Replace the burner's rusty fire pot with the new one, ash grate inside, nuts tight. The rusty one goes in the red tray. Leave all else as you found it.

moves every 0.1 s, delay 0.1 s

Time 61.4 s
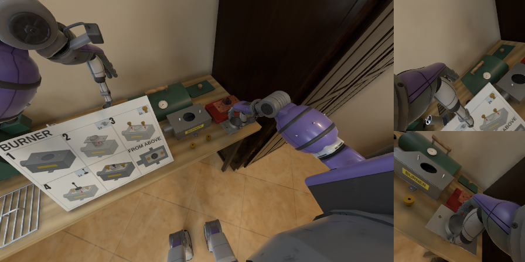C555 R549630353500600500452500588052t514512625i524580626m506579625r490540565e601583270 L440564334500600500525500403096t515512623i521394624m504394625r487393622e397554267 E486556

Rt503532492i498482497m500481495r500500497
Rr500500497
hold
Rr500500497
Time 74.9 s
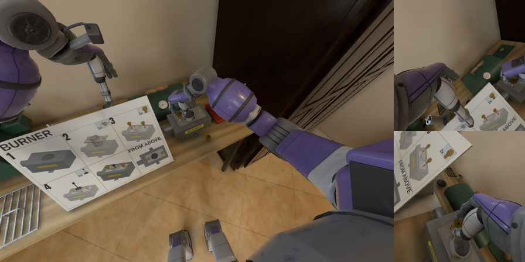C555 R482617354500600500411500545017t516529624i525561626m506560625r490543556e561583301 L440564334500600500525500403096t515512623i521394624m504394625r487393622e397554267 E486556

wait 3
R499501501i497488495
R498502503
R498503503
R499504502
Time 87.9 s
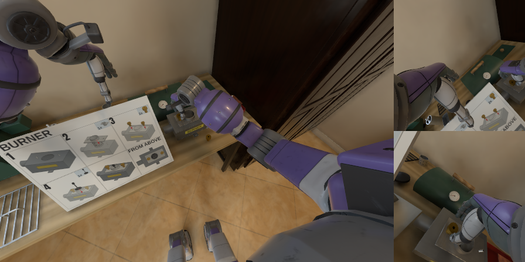C555 R481621359500600500452500588041t516516625i524572625m506571625r490540566e553589296 L440564334500600500525500403096t515512623i521394624m504394625r487393622e397554266 E486556

R494500497t502507499
R494500498t502508499
R493499499t503509499
R493499501t503510499
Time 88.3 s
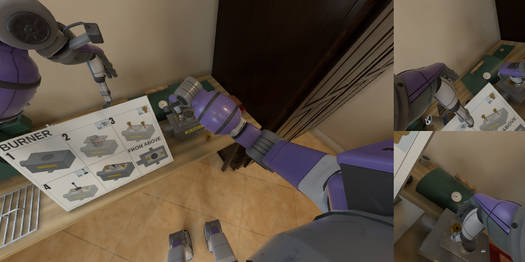C555 R479621358500600500452500588039t514517625i524572625m506571625r490540566e552590295 L440564334500600500525500403096t515512623i521394624m504394625r487393622e397554267 E486556

R493499503t504511499
R493499505t504512498
R493499506t503514498
R495499508t502515498
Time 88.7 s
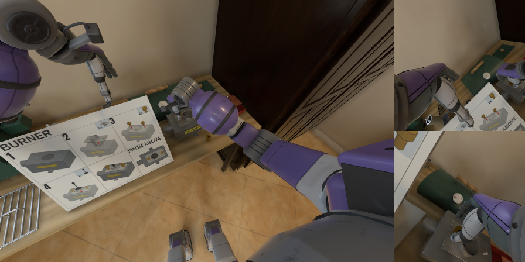C555 R477621358500600500452500588041t516516625i524572625m506571625r490540566e550589296 L440564334500600500525500403096t515512623i521394624m504394625r487393622e397554267 E486556

R497499509t501517497
R500500500500500500500t500519497
R501500498t498521497
Rt497519496
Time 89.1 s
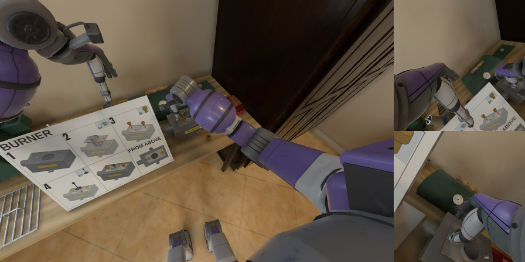C555 R476621358500600499452501588039t519518625i524572625m506571625r490540566e549589296 L440564334500600500525500403096t515512623i521394624m504394625r487393622e397554267 E486556

Rt496508498
Rt495504499
Rt494501500
R500499502t493499500
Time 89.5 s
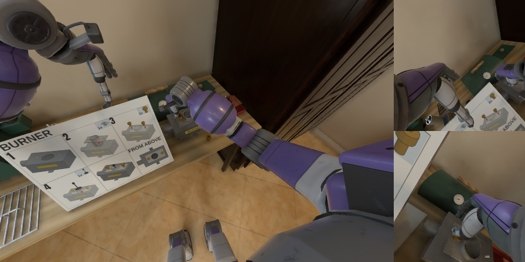C555 R476621358500600499452501588024t519532623i524572625m506571625r490540566e549589296 L440564334500600500525500403096t515512623i521394624m504394625r487393622e397554267 E486556

R495499500501500500500t492498500
R491500499t492496500
R492500498t494496500
R498500497t497495501
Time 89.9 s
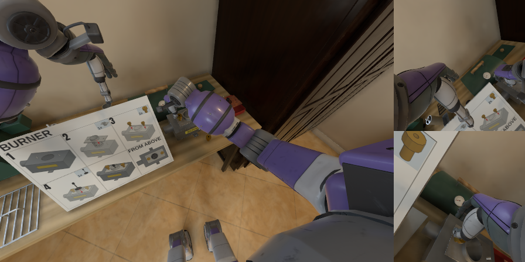C555 R474621357500600500452500588027t513529623i524572625m506571625r490540566e547589296 L440564334500600500525500403096t515512623i521394624m504394625r487393622e397554266 E486556

R508500492t502495501
R517500489t504496501
R521500493
R519500499500495500500
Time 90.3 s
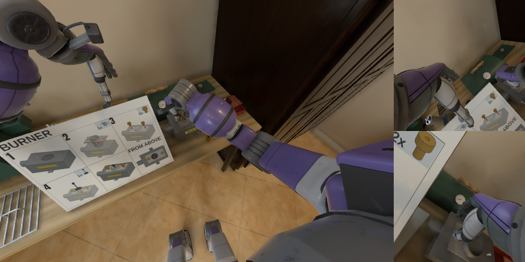C555 R476621354500600500452499588033t513523624i524572625m506571625r490540566e550591294 L440564334500600500525500403096t515512623i521394624m504394625r487393622e397554266 E486556

R512500501499478499500
R504500501499462499500
R501500501500455500500
R500500500500454501500
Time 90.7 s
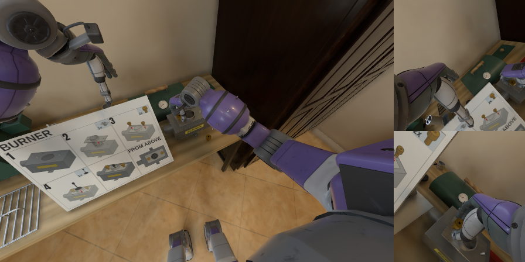C555 R482621354501600500429501570034t515522624i524572625m506571625r490540566e559588296 L440564334500600500525500403096t515512623i521394624m504394625r487393622e397554266 E486556

R500500500499454501500
R499499501499459501500
R499499501500476501500
R499499500
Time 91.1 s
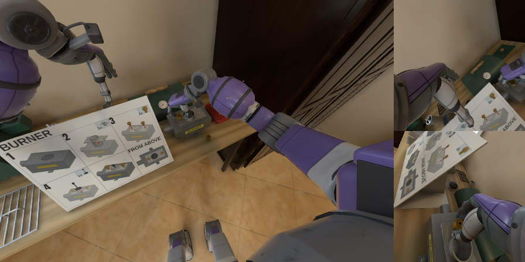C555 R482621354500600500401500514034t515522624i524572625m506571625r490540566e559580304 L440564334500600500525500403096t515512623i521394624m504394625r487393622e397554266 E486556

hold
hold
Rt500504500i500497500m500496500
Rt500505500i500496500m500495500
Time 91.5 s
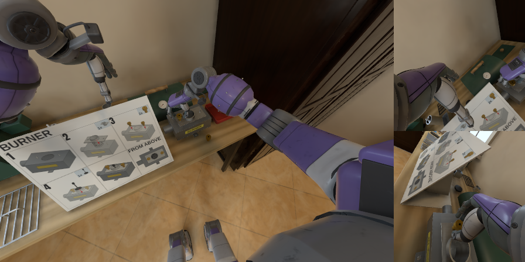C555 R481621354500600501400500507034t515522624i524572625m506571625r490540566e559579305 L440564334500600500525500403096t515512623i521394624m504394625r487393622e397554267 E486556

Rt500505500m500495500
Rt500504500i500496500m500495500
Rt500504500i500496500m500495500
Rt500504500m500500499
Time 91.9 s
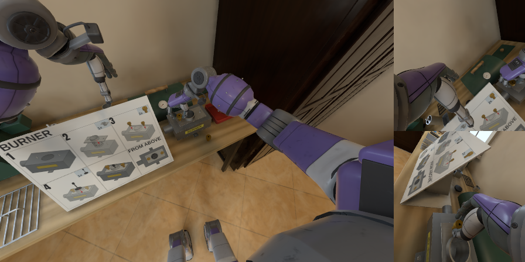C555 R481621354500600500400500507024t515528624i524567625m506566626r490540566e559579305 L440564334500600500525500403096t515512623i521394624m504394625r487393622e397554266 E486556

R501500500500501500500t500501500i500496500m500500499
R501500500500503500500t500499500
R500500500500511500500i500496500
R500500500500520500500i500496500
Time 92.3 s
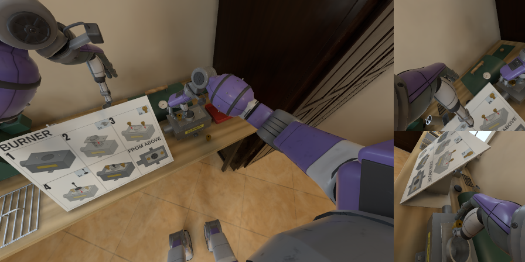C555 R481621354500600500400500509020t515529625i524563625m506567625r490540566e559579305 L440564334500600500525500403096t515512623i521394624m504394625r487393622e397554266 E486556

R500500500500524500500t500501500i500501500m500499500
R501500501500525500500t501512497i499497499m500494498r500500499
R501500501500526500500t502522493i498492497m499489496r500500497
R501500501500526500500t503529488i497486495m499485494
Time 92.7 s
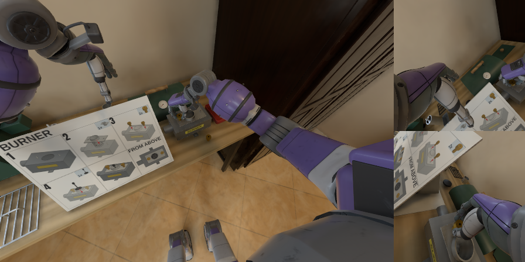C555 R481621354500600500408500540019t515530624i524562625m506567626r490540566e562583301 L440564334500600500525500403096t515512623i521394624m504394625r487393622e397554267 E486556

R501500502500525500500t503529487i497485494m499483492r500500497
R501500502501525500500t504530486i497485493m499481491r500500497
R502500503501526499500t505530486i497485494m499480491r500500497
R503500503500525499500r500500497
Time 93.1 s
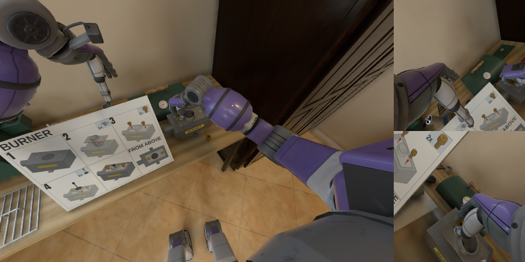C555 R481621354499600500429500570013t514535623i523559624m506567625r490540562e560587297 L440564334500600500525500403096t515512623i521394624m504394625r487393622e397554267 E486556

R504499503500520499500r500501497
R504500503500514499500
R505500503500510499500
R501500500500499500500t507530486m500479491r500501498
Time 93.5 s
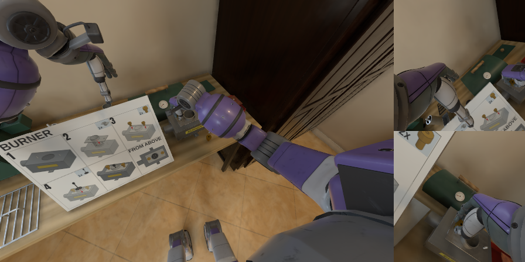C555 R481621353499600500450500587012t513535623i523557624m505567625r490541558e556590294 L440564334500600500525500403096t515512623i521394624m504394625r487393622e398554267 E486556

hold
Ri499490496
Rt507530486m501478490r499501499
hold
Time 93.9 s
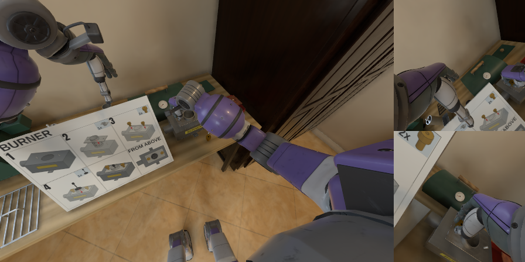C555 R480621353499600500449499586011t513535623i523555623m504567625r490542556e555591294 L440564334500600500525500403096t515512623i521394624m504394625r487393622e397554266 E486556

Rt505525489i498494497m500482492
Rt501510497i499498499m499493498r501500500
Rt499500500i499500500m498500500
Rt500499500i500501500m499501500
Rt500498500i500502500m499501500r500499500
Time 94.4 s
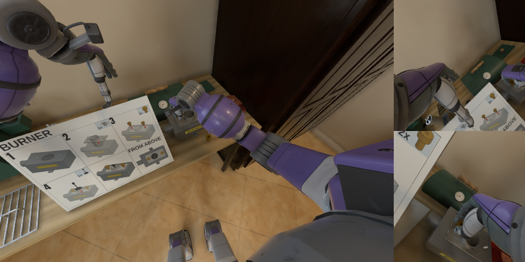C555 R480621353499600500449499586013t513534623i524555624m506568626r490543556e556591294 L440564334500600500525500403096t515512623i521394624m504394625r487393622e397554267 E486556

Rt501498500i500502500m499501500
R502499501t501494500i500507501m500504500r500499501
R502489501t501488500i501517501m501511499r500499505
R502478501t501485501i500525501m501513499r500499507
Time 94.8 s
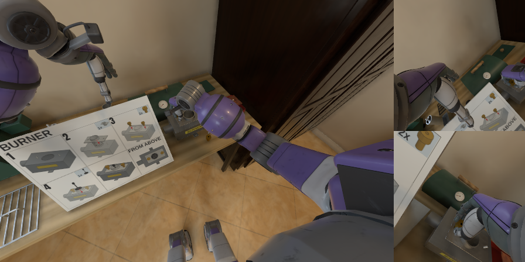C555 R480621353499600500450500586019t513531623i524558624m504571626r490542556e556591294 L440564334500600500525500403096t515512623i521394624m504394625r487393622e397554267 E486556

R511475495500501499500i499520500m501508500r500500507
R524481488i499507500m501501500r500499505
R536490483t501497500i500498500m501496500
R542498481499501500500i500496501
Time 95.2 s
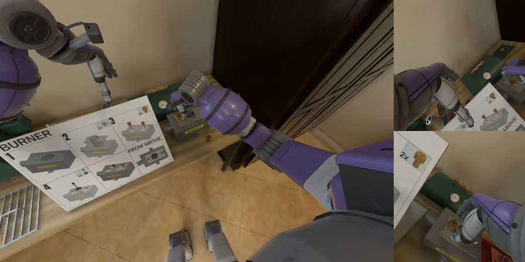C555 R486612351500600500451499587050t514517624i523582625m506582626r490541564e560589295 L440564334500600500525500403096t515512623i521394624m504394625r487393622e397554266 E486556

R546502479r500500501
R546504479499501500500
R544510480500501499500
R540519482500501499500
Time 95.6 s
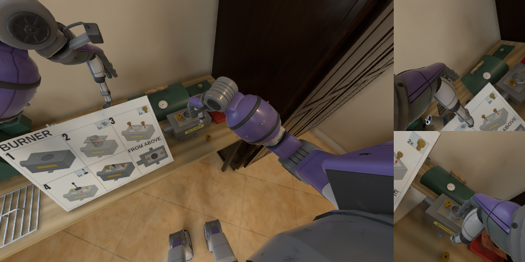C555 R504612343499600500452500588048t515515624i523578626m506578625r490540566e577590286 L440564334500600500525500403096t515512623i521394624m504394625r487393622e397554266 E486556

R528531487
R514541494e515502480
R504540498e504504487
R501532499
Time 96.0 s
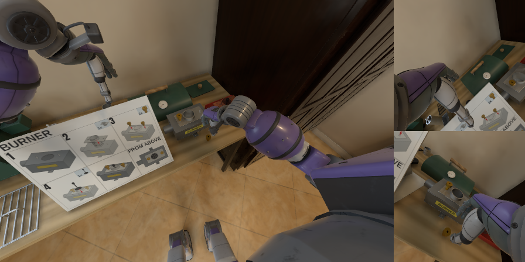C555 R516624338500600500453500588048t515515624i523578626m506578625r490540566e589590275 L440564334500600500525500403096t515512623i521394624m504394625r487393622e397554267 E486556

R500516500500501500500
R500507500
hold
R500500500
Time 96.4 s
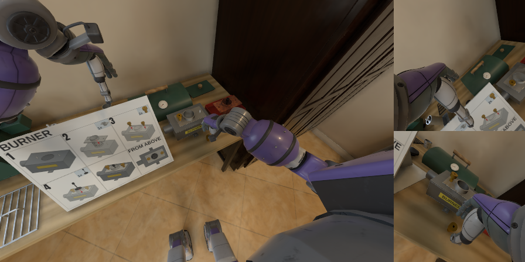C555 R516632337500600500453500588048t515515624i523578626m506578625r490540566e589591273 L440564334500600500525500403096t515512623i521394624m504394625r487393622e397554266 E486556

hold
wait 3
R500506500t500505500i500494500m500495500
R500512500t500510500i500489500m500489500
R500515499t500511500i500487500m500488500
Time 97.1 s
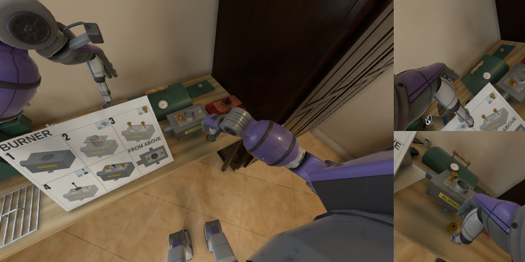C555 R516633337500600500453500588046t515516624i523577626m506577625r490540566e589591272 L440564334500600500525500403096t515512623i521394624m504394625r487393622e397554266 E486556

R499514500t500511500i500487500m500488500
R500512500t500510500i500488500m500488500
R500507500t500510500i500493500m500495500
R501504499t500502499i500496499m500499499
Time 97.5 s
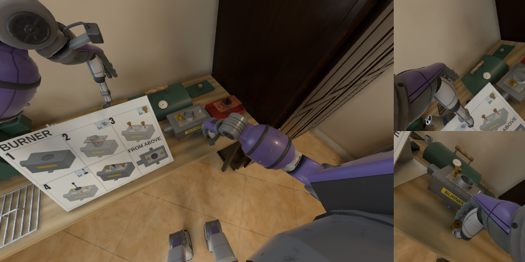C555 R516639337500600500453500588020t515528625i524562626m506563626r490540566e588593271 L440564334500600500525500403096t515512623i521394624m504394625r487393622e397554266 E486556

Rt501510496i499493497m499496497r500500498
Rt502517494i498489496m499492496r500500497
R500502500t503520493i497488495m499491496
Rt503520494i497488496m500491497r500500497
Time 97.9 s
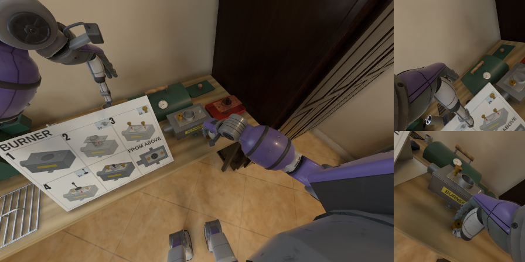C555 R516639337500600500453500588018t515529624i525561626m506562625r490540564e588593271 L440564334500600500525500403096t515512623i521394624m504394625r487393622e397554266 E486556

R500499500r500500497
R501488500
R500475500500501500500t503517495i499489496m500494497r500500497
R500463501t502514496i499490497m500495498
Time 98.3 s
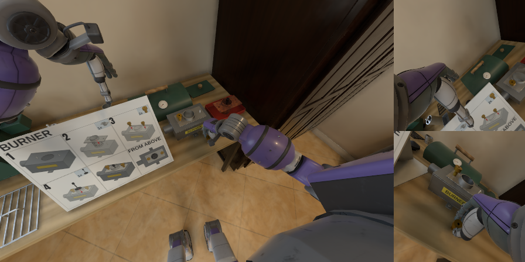C555 R516638337500600500453500588017t515529624i524562626m506560625r490540561e588592271 L440564334500600500525500403096t515512623i521394624m504394625r487393622e397554266 E486556

R499458502500499499500r500501497
R497457509500495499500t501515496
R495462516499490500500t501517495i497488496m500494497
R493474524499486500500t502519494m500493497r500501499
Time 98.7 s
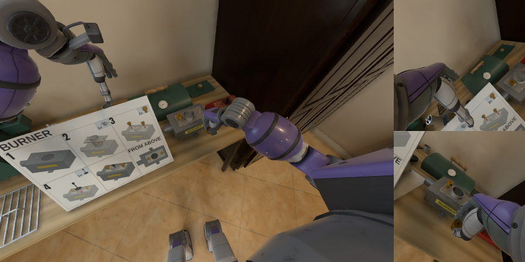C555 R516621339501600500452500587017t515529624i525561626m506561625r490541557e589589277 L440564334500600500525500403096t515512623i521394624m504394625r487393622e397554267 E486556

R491484529500483500500t502520494i497487496m499492497
R490494530500482500500r499501499
R490498530500483501500r499501499
R490498530500483501500
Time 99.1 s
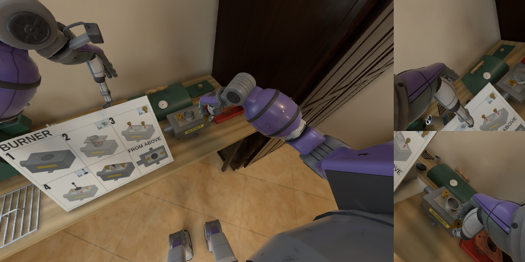C555 R512614350501600500433501574017t515529624i524561626m506560625r490542556e586584288 L440564334500600500525500403096t515512623i521394624m504394625r487393622e397554266 E486556

R491499529500483500500
R491500529501483500500
R491501527501484501500
R494506517500490500500
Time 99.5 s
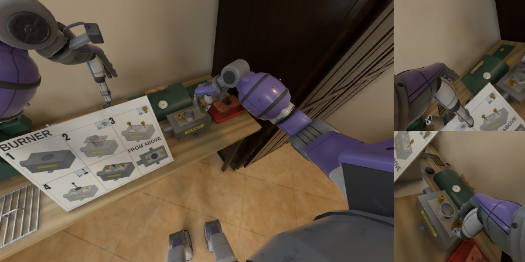C555 R508614362501600500416501555017t515529624i523561626m505560625r489543556e578579298 L440564334500600500525500403096t515512623i521394624m504394625r487393622e397554266 E486556

R498510508500496500500
R500508502501499500500
Rt501514496i499489496m501496498r500501500
hold
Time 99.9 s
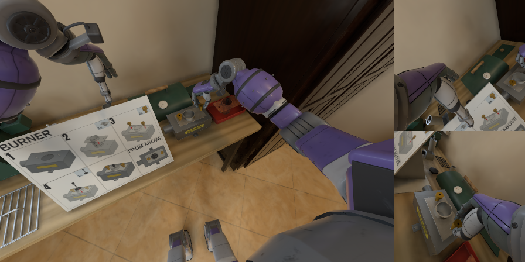C555 R506617367500600500411501546017t515529624i523561626m505560625r489543556e574578301 L440564334500600500525500403096t515512623i521394624m504394625r487393622e397554266 E486556

hold
hold
hold
hold
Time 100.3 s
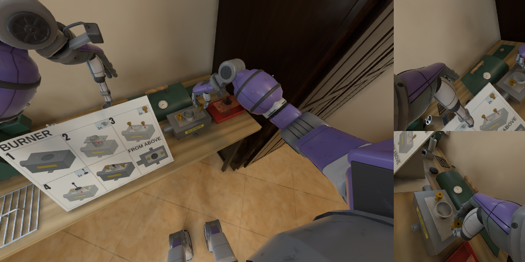C555 R506617367501600500411500547017t515529624i525561626m507561625r489544556e574578301 L440564334500600500525500403096t515512623i521394624m504394625r487393622e397554266 E486556

R498501501
R497502502
R497503503
R498504502
R499504501
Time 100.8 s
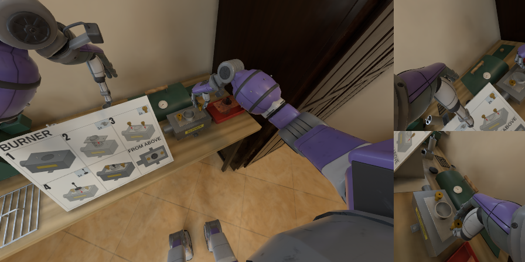C555 R506617368501600500412500547017t515529624i525561626m507561625r489544556e573578301 L440564334500600500525500403096t515512623i521394624m504394625r487393622e397554266 E486556

R500504500
Rt503514496
R500501500
hold
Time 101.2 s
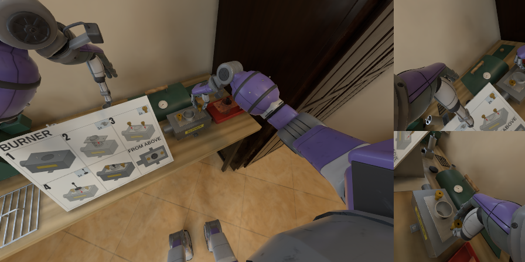C555 R505619368501600500411500547017t515529624i525561626m507561625r489544556e572579301 L440564334500600500525500403096t515512623i521394624m504394625r487393622e397554266 E486556

hold
R500502500
R501504500
R501504499
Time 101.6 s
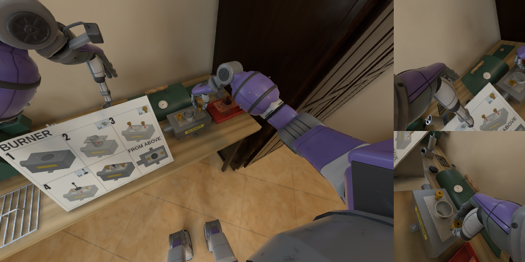C555 R505619368501600500411500547017t515528624i525561626m507561625r489544556e572579301 L440564334500600500525500403096t515512623i521394624m504394625r487393622e397554266 E486556

R501503499500504500500
R500502499499522500500
R500502499499542500500t503517495i497489496m499495498
R500502499500553500500t504519495i497488496m499493498
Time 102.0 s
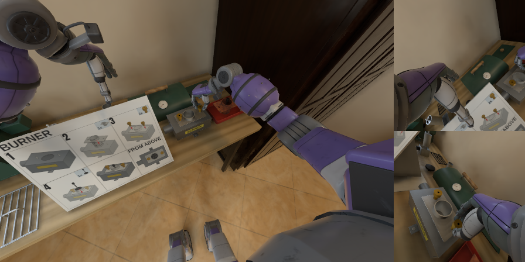C555 R505620368501600500418501557017t515528624i525561626m507561625r489544556e573580300 L440564334500600500525500403096t515512623i521394624m504394625r487393622e397554266 E486556

R500502500500555499500t504521493i497487495m500492497
R500502500500555499500t504520494m500492497
R500502500501552500500m500493497
R499501499501535500500
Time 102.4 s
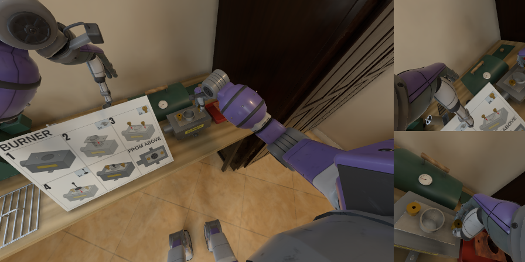C555 R506620368500600499480501598017t515529624i524561626m507560625r489544556e565588295 L440564334500600500525500403096t515512623i521394624m504394625r487393622e397554267 E486556

hold
hold
hold
R499502500t504516496i498490497m500495498
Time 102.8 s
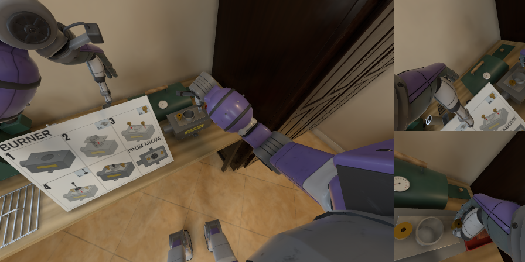C555 R506620368500600500511500599017t514529624i524561626m506561625r489544556e558590294 L440564334500600500525500403096t515512623i521394624m504394625r487393622e397554267 E486556

Rt501505499i499497499m500498499
R499502500500501500500t500499500i500501500m500501500
R499502500500498500500t500499500i500501500m500501500
R500502500500484500500t500499500i500502500m500502500
R500501500500468500500t500498500i500502500m500502500
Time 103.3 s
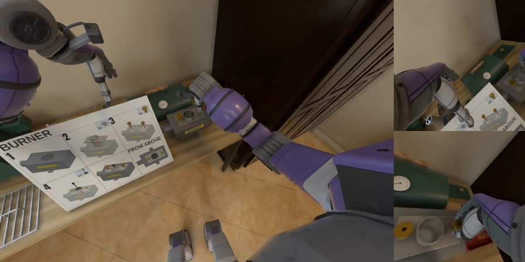C555 R505621368500600500507500600021t514526624i524563626m506563625r489544556e558590294 L440564334500600500525500403096t515512623i521394624m504394625r487393622e397554266 E486556

R501500500500461500500t500495500i500507500m500507500r500499502
R500499501500461500500t501494500i500508500m500509500r500499505
R498498506500474500500t501497500m500506500
R495497510t501500500r500499505
